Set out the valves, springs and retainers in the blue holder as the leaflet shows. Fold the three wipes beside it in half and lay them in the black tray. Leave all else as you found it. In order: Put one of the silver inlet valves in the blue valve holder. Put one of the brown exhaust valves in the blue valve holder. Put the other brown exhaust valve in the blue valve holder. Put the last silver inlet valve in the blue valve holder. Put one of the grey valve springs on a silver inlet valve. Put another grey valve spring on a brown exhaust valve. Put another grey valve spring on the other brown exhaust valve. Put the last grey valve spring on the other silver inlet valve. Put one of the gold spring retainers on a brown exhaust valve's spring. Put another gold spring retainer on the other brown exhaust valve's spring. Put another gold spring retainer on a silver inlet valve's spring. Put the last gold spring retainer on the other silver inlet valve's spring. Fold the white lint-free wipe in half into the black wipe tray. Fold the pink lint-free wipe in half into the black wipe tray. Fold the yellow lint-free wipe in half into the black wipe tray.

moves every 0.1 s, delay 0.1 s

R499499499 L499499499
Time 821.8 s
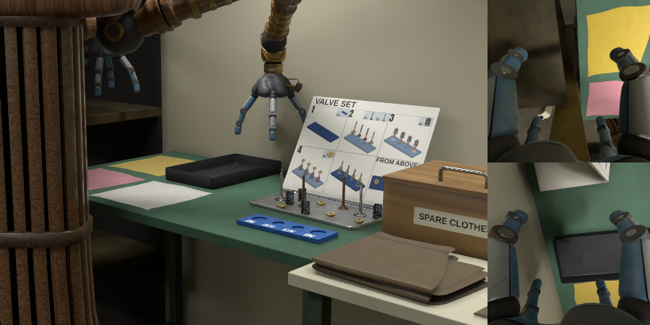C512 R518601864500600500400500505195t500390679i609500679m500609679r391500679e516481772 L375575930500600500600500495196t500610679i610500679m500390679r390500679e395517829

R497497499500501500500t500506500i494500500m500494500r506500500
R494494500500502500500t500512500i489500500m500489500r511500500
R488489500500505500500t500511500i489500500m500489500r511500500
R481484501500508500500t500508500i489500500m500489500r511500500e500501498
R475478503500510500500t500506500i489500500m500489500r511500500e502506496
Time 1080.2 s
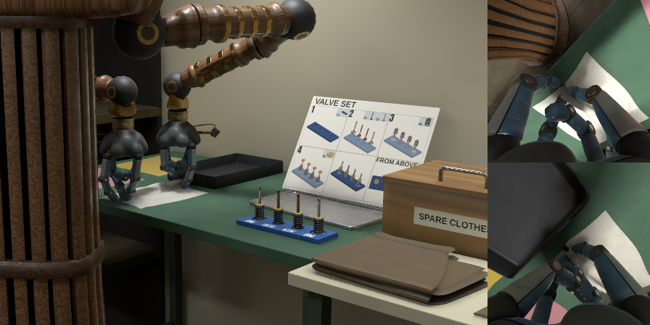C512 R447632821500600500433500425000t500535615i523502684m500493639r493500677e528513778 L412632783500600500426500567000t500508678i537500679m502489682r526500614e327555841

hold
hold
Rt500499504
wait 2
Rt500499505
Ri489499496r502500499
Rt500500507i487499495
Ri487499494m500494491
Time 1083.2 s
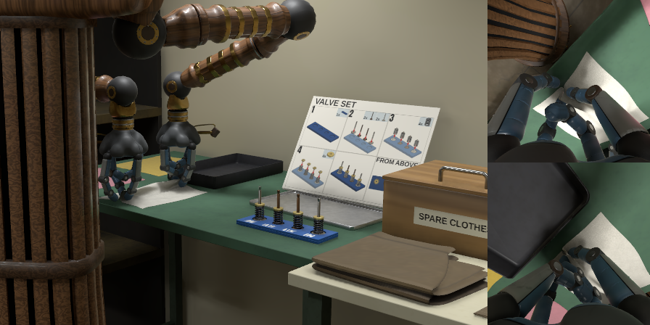C512 R447632821500600500433500425000t500535615i512501679m500493639r492500677e528513778 L412632783500600500426500567000t500507677i537500679m500488680r526500614e327555841

Rm500494491 Lm499507496
Lm500508496
Rt500499505 Lm500508495
Rt500499506m500494491
hold
Rt500500507
Lm500508495
hold
Rt500499504 Lm500509495
R499497499t500498504 L499498499
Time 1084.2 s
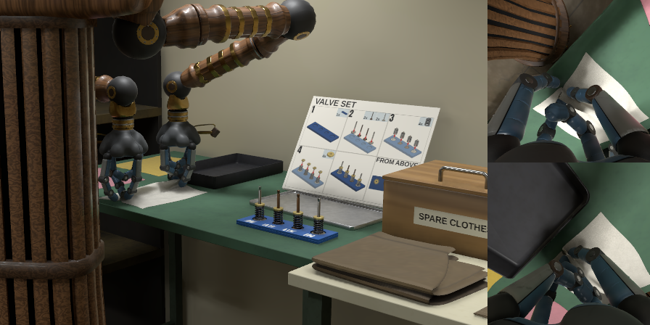C512 R447632821500600500433500425000t500535615i512501679m500494640r492500677e528513778 L412632783500600500426500567000t500508677i537500679m500488679r526500614e327555841

R499495499 L499495499
R499493499t500499505 L499493499
R499491499t500500506 L499492499
R499491499m500494491 L499491499
R499491499t500500507e498492501 L499491499
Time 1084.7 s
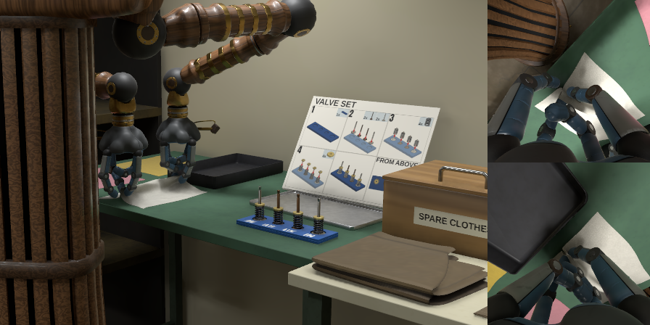C512 R447629821500600500433500425000t500535615i512500679m500493639r492500677e528511777 L412629783500600500426500567000t500508677i537500679m500489679r526500614e327554841

R499491499t500499507 L499491499
R499490499 L499491499
R499491499t500499504 L499491499
R499491499 L499491499e500492502
R499491499 L499491499
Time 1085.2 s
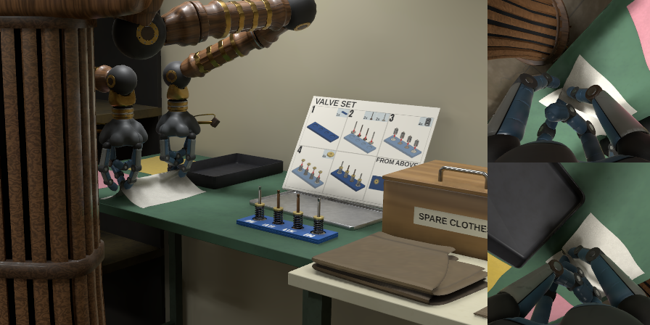C512 R447624821500600500433500425000t500535615i512500679m500493639r492500677e528506776 L412624783500600500426500567000t500508678i537500679m500489679r526500614e327551842

R499491499t500499505 L499491499
R499492499t500499506 L499492499
R499492499 L499492499
R498494499t500500507 L499494499
hold
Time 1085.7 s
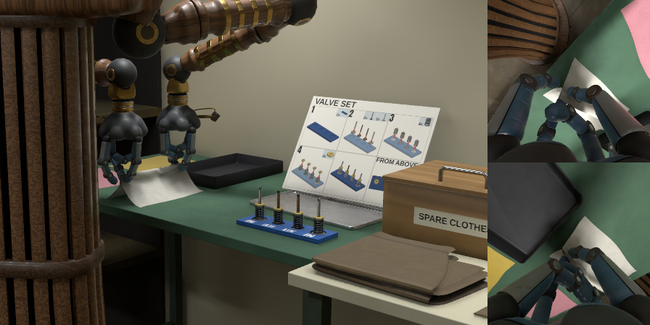C512 R447620821500600500433500425000t500535615i512500679m500493639r492500677e528503775 L412620783500600500426500567000t500508678i537500679m500489679r526500614e328549842

hold
Rt500499504
Rm500494491
hold
Rt500499505
Rt500499506m500494491
hold
Rt500499507
R499498499
R499496499 L499497499
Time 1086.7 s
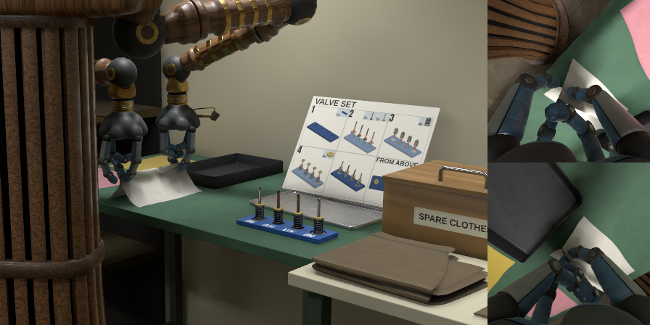C512 R447620821500600500433500425000t500535615i512500679m500493639r492500677e528503775 L412620783500600500426500567000t500508678i537500679m500489679r526500614e328549842

R499494499t500499505 L499494499
R499490499t500499504 L499490499
R499486499 L499486499
R499484499t500499505 L499484499
R499484500t500499506 L499484499
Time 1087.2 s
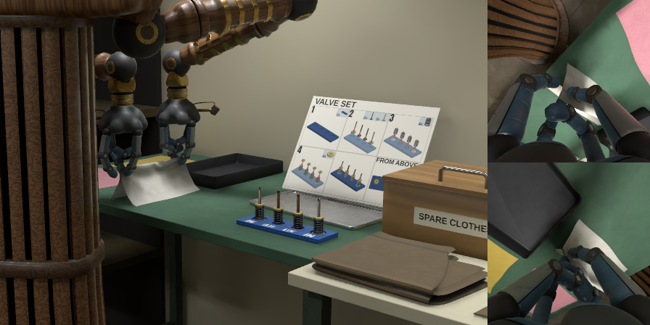C512 R447615821500600500434500425000t500535615i512500679m500493639r492500677e528500774 L412615783500600500426500567000t500508678i537500679m500489679r526500614e328547843

R499484499 L499484499
R500484499t500500507m500494491e498488497 L499484499
R500484499 L499484499
R498484499 L499484499
R499484499t500499505 L499485500e500490502
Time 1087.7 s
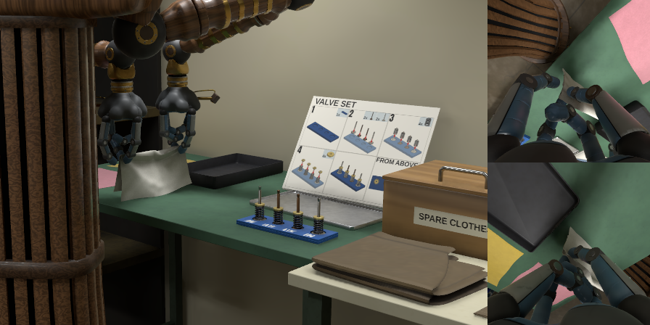C512 R447606821500600500433500425000t500535615i512500679m500493640r492500677e528494772 L412606782500600500426500567000t500508678i537500679m500489679r526500614e329543844

R499484500t500498504 L500485500e501488502
R500484502 L501485501
R502485503t500499505 L501485503
R503487507t500500506 L503487507
R505490510t500500507 L505490510
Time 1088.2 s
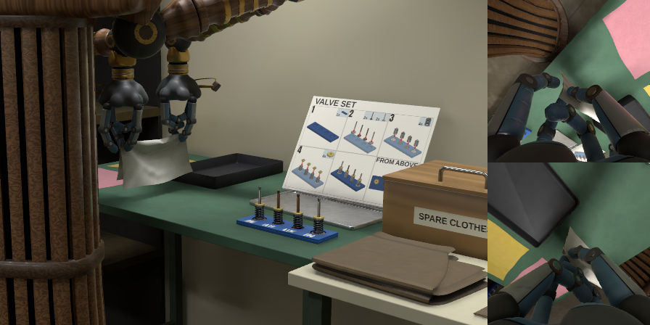C512 R448597823500600500433500425000t500535615i512500679m500493639r492500677e528488769 L413597784500600500426500567000t500508678i537500679m500489679r526500614e330536845

R508494515e499499501 L508493515
R510497519e499502503 L510496519
R513498523e499504504 L513499524
R514498526t500499505e500507505 L515500527
R515499528t500499504e499508507 L515499527
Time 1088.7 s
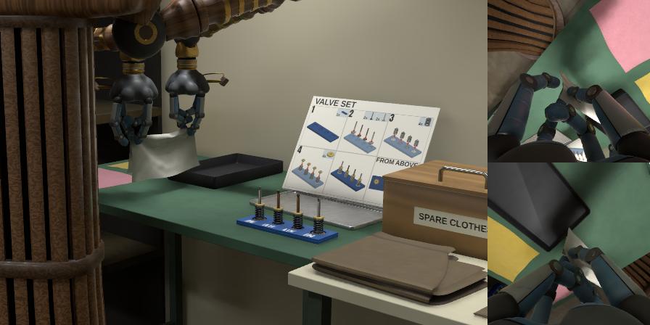C512 R454596833500600500433500425000t500535615i511500679m500493640r492500677e527488769 L420596795500600500426500567000t500508678i537500679m500489679r526500614e329535845

R516499528e498508508 L516499527
R516499527t500499505e498507508 L516499527
R515499527t500499506e497507509 L515499527
R515499528e496509511 L515499527
R515499528t500500507e496508511 L516499528
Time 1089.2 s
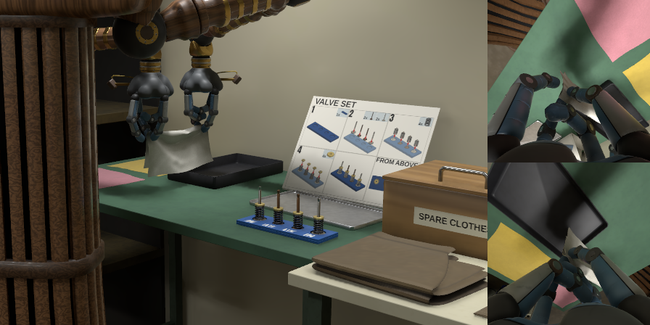C512 R464596849500600500433500425000t500535615i511500679m500493639r492500677e527491772 L429596811499600499426500567000t500508678i537500679m500489679r526500614e331533845

R516498527e496508511 L516499528
R516498527e495509512 L515499527
R515499528t500499505e494509513 L515499527
R515499528t500498504e494509513 L515499527
R515499527e493511515 L515499528
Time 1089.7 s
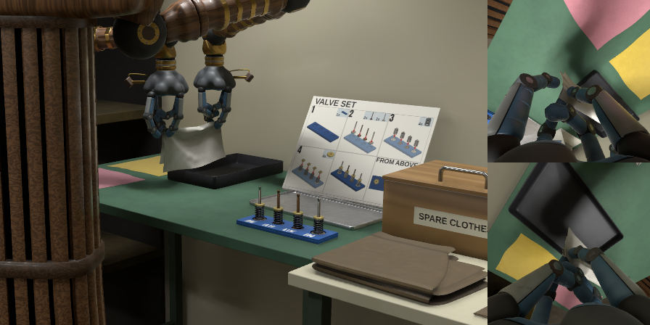C512 R474596867500600500433500425000t500535615i511500679m500493639r492500677e524496780 L440596828499600499426500567000t500508678i537500679m500489679r526500614e337531844

R515499527t500499505e492509515 L515499528
R515498528t500500506e491510516 L516499527
R515498527t500500507e491511516 L516499527
R514499525e490512517 L514499525
R513499523e490509515 L512499522
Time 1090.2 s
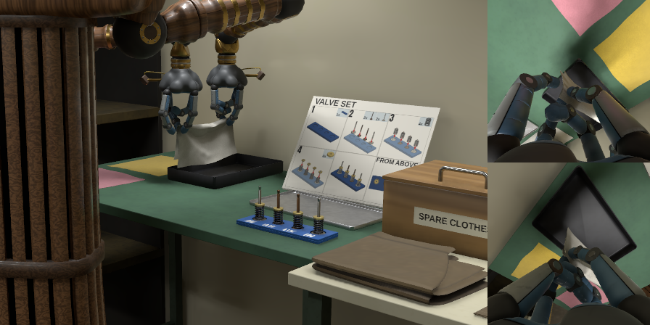C512 R483596882500600499433499425000t500535615i511500679m500493639r492500677e519501787 L449596844499600499426500567000t500508678i537500679m500489679r526500614e345529842

R510498518e491508513 L510499518
R507498514t500499505e492507511 L508498514
R504499509t500499504 L505499509
R502499505 L502499504
Rt500499505 L500499501
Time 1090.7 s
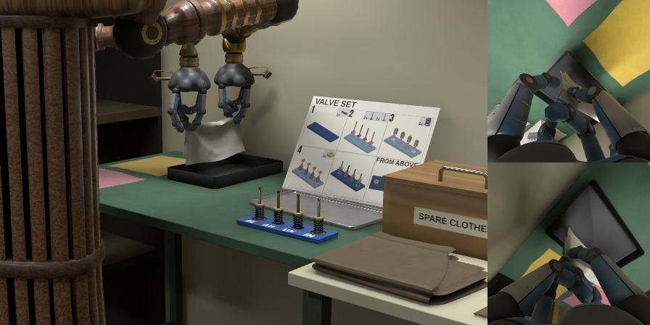C512 R488596890500600500433500425000t500535615i511500679m500493639r492500677e517503791 L453596852500600499426500567000t500508678i537500679m500489679r526500614e349528841

Rt500499506
hold
Rt500500507
hold
R499498499
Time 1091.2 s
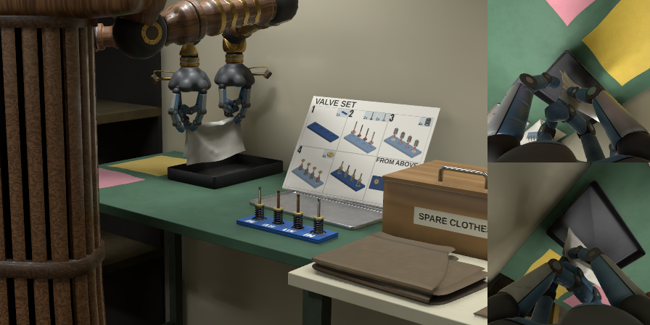C512 R488596890500600500433500425000t500535615i511500679m500493639r492500677e516503791 L454596852500600500426500567000t500508678i537500679m500489679r526500614e349528840

Rt500499505
Rt500498504 L498498499
R499498499
Rt500499505
Rt500500506
Rt500500507
hold
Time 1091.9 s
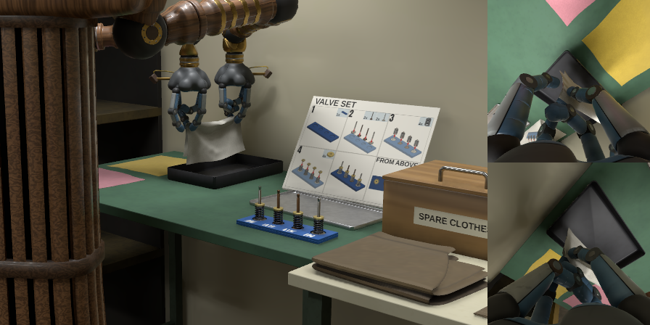C512 R488595890500600500433500425000t500535615i511500679m500493639r492500677e516503791 L453596852500600500426500567000t500508678i537500679m500489679r526500614e349528841

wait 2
Rt500499505
Rt500499504
hold
Rt500499505
Rt500499506
hold
Rt500500507
hold
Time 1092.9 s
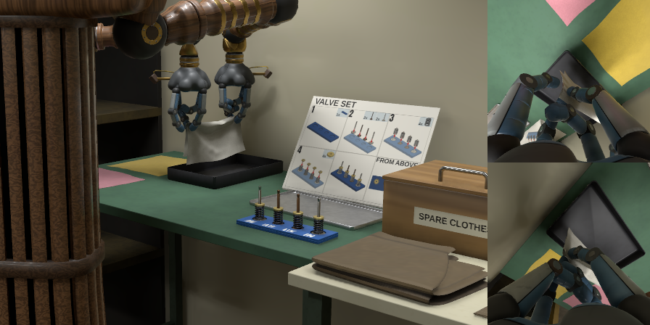C512 R488595890500600500433500425000t500535615i511500679m500493639r492500677e516503791 L453596852500600500426500567000t500508678i537500679m500489679r526500614e349528841

hold
Rt500499505
Rt500498504
hold
Rt500499505
Rt500500506
Rt500500507
hold
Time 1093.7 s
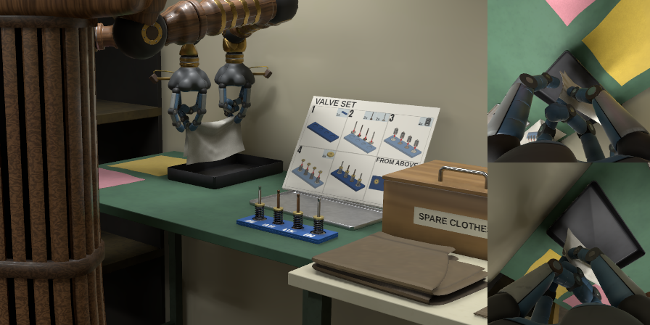C512 R488595890500600500433500425000t500535615i511500679m500493639r491500677e516503791 L453596852500600500426500567000t500508678i537500679m500489679r526500614e349528841

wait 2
Rt500499505
Rt500499504
hold
Rt500499505
Rt500499506
hold
Rt500500507
hold
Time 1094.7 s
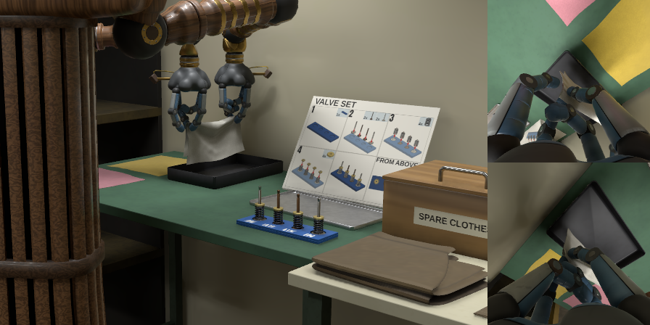C512 R488595890500600500433500425000t500535615i511500679m500493639r491500677e516503791 L453596852500600500426500567000t500508678i537500679m500489679r526500614e349528841

hold
Rt500499505
Rt500498504
hold
Rt500499505
Rt500500506
Rt500500507
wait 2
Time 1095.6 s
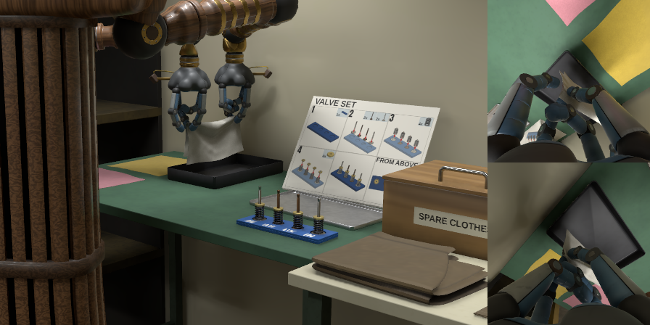C512 R488595890500600500433500425000t500535615i510500679m500493639r491500678e516503791 L453596852500600500426500567000t500508678i537500679m500489679r526500614e349528841

R498501499 L498501499
R498503500t500499505 L498504500
R497508501t500499504 L497507501
R496511502 L496509501
R495513503t500499505 L496511501
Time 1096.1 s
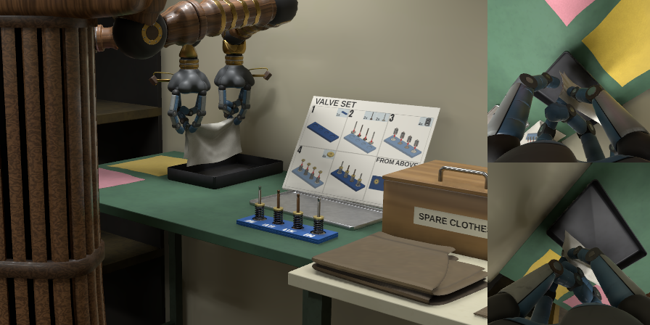C512 R487598891500600500433500425000t500535615i510500679m500493639r491500678e516505793 L453598853500600500426500567000t500508678i537500679m500489679r526500614e349530841

R494514503t500499506e494510508 L496512502
R494515502t500499507e493511510 L496512502
R495515502t500500507e494512508 L496512502
R495515502 L496511501
R496513502 L498510500
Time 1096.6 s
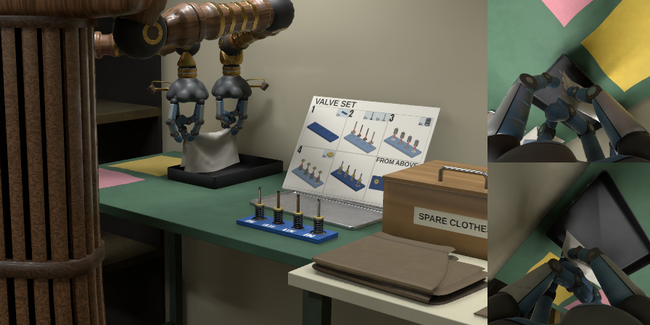C512 R485607893500600500433500425000t500535615i510500679m500493639r491500678e514509795 L452605854500600500426500567000t500508678i537500679m500489679r526500614e348534841

R500510498t500499505 L500508498
R505506494t500498504 L501506497
R508503491 L502505496
R508501490t500499505 L503505495e507502497
R508501491t500500506 L503505495e507502497
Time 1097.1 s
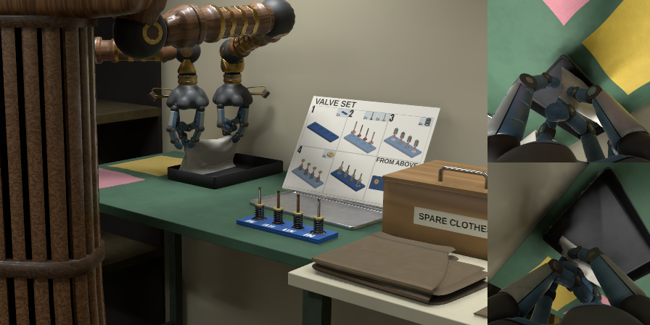C512 R488612891500600500433500425000t500534614i510500679m500493639r491500678e516512793 L452610853500600500426500567000t500508678i537500679m500489679r526500614e349536840

R507502492t500500507 L502506496e506504497
R505503493 L501507497e505503498
R505503495 L500505498e505504498
R503503496 L500504498e504504498
R502502496t500499505 L500503498
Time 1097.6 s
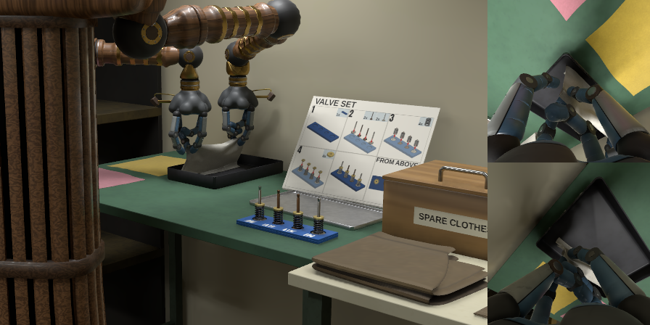C512 R491614888500600500433500425000t500535615i510500679m500493640r491500678e518513791 L454613852500600500426500567000t500508678i537500679m500489679r526500614e350537839

Rt500499504
L499500499
Rt500499505
Rt500499506
Rt500499507
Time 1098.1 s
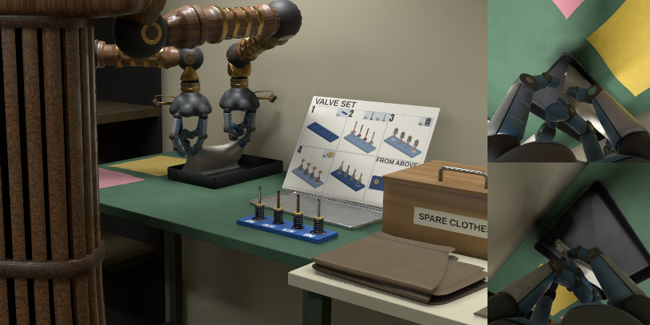C512 R492615887500600500433500425000t500535615i510500679m500493639r491500678e519513790 L454615852500600500426500567000t500509678i537500679m500489679r526500614e350538839

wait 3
Rt500499504
hold
hold
Rt500499505
Rt500500506
Rt500500507m500494490
R498497499 L498497499
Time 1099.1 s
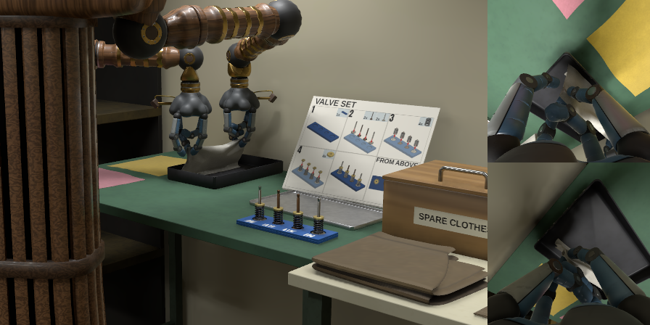C512 R492615887500600500433500425000t500535615i510500679m500493639r491500678e519513790 L454615852500600500426500567000t500509678i537500679m500490679r526500614e350538839

R497495500 L498495499
R496490501m500494491 L498491500
R495486503t500499505e494496507 L497487500
R494482504t500499504e493494508 L497483501
R492479504e493492507 L496480501
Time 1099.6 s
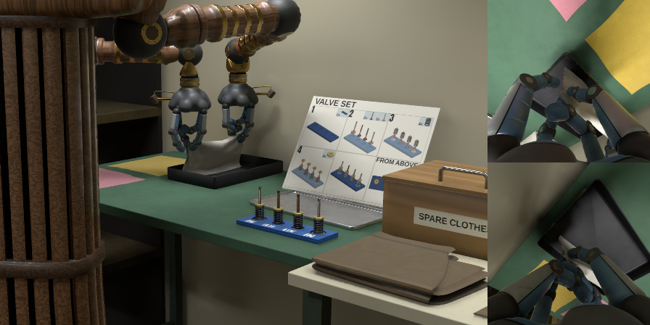C512 R491610888500600500433500425000t500535615i510500679m500493640r491500678e518511791 L453610852500600500426500567000t500509678i537500679m500490679r526500614e349536840

R492477505t500499505e493493507 L495478501
R492477505t500499506e492492508 L495478502
R490479507t500499507 L493481505
R487483510 L489484508
R483489512 L486489511
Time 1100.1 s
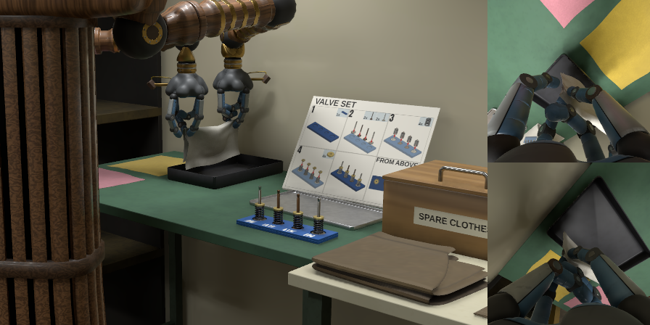C512 R485598893500600500433500425000t500535615i510500679m500493639r491500678e514505795 L450599855500600500426500567000t500509678i537500679m500490679r526500614e346530842

R481494514 L484494512
R481498515t500499504 L483498513
R482499514e481507520 L482499513
R483500513e482505517 L485501511
R484502511t500499505e484506514 L488504509
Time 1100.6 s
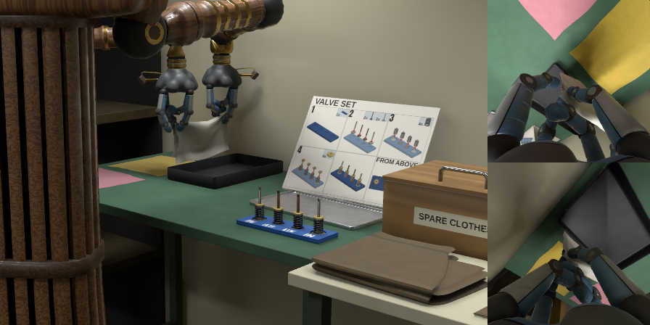C512 R477597901500600500433500425000t500534615i510500679m500493639r491500678e507506801 L442597862500600500426500567000t500509678i537500679m500490679r526500614e340530843

R488507507t500500506 L491508505
R493511504t500500507 L494510503
R497512502 L497511501e501505499
R499513499 L500512498e505503499
R501513496 L502511495e506506498
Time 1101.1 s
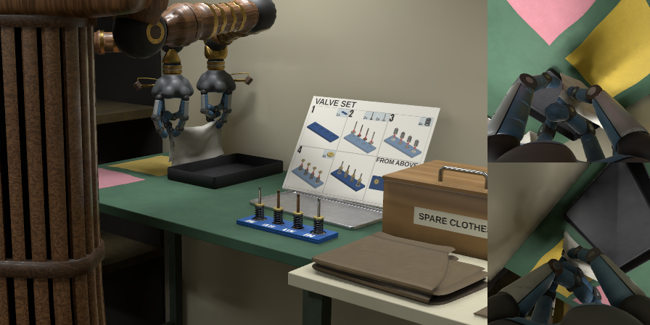C512 R473603905500600500433500425000t500535615i510500679m500493639r491500678e503509806 L439603865500600500426500567000t500509678i537500679m500490678r526500614e337532844

R505511493t500499505 L504509494
R507507492t500499504 L507507492
R508505490 L508506491
R510504489t500499505 L509505491
R510504490t500499506 L508505491
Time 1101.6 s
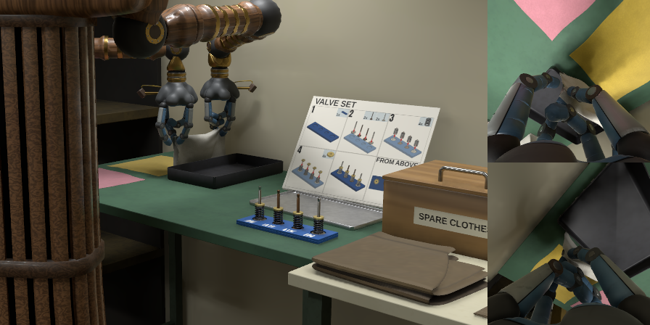C512 R476608901500600500433500425000t500535615i510500679m500493639r491500678e506512804 L443608861500600500426500567000t500509678i537500679m500490678r526500614e340535843

R509504490t500499507 L508505490
R509505490e505503495 L508505490
R509505490e505504495 L508505490
R509504490e505504495 L508505491
R509504490t500499504 L508505491
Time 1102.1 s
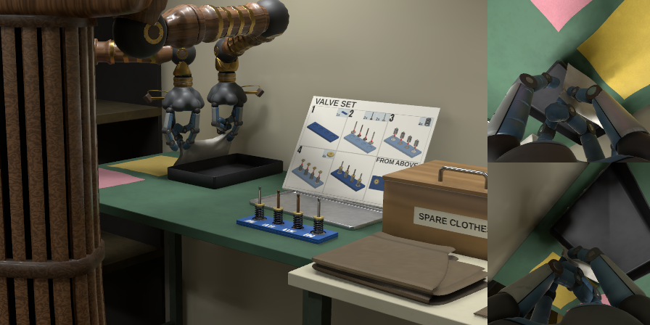C512 R483612895500600500433500425000t500535615i510500679m500493640r491500678e512513798 L449612856500600500426500567000t500509678i537500679m500490678r526500614e346537841

R509504490 L507505491
R508505490 L506505492
R507504491t500499505 L507504493
R507504492t500500506 L507504492e511501496
R508505492t500500507 L507504492e510500496
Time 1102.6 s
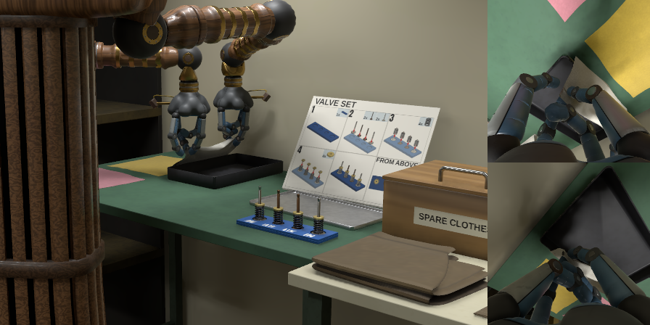C512 R488615890500600500433500425000t500535615i510500679m500492639r491500678e516514794 L454615852500600500426500567000t500509678i537500679m500490678r526500614e350539839

R508505492 L507504492
R507504491 L507505492
R507504491 L507505492
R508504492t500499505 L506504492
R506503493t500499504 L504503494
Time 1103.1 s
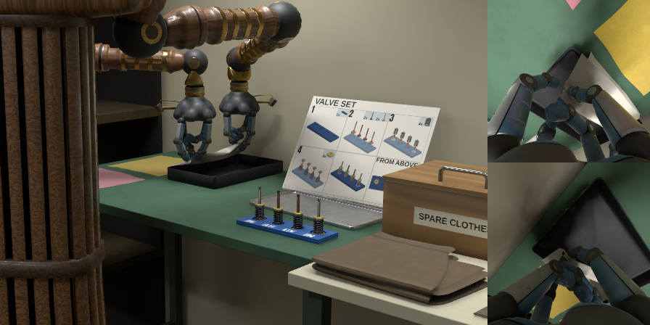C512 R492618887500600500433500425000t500535615i510500679m500493640r491500678e519515790 L458618849500600500426500567000t500509678i537500679m500490678r526500614e354540837

R503502495e500503500 L502502495
R501500497t500499505e498502503 L501500497
Rt500499506e498502502
R499499499t500499507 L499499499
hold
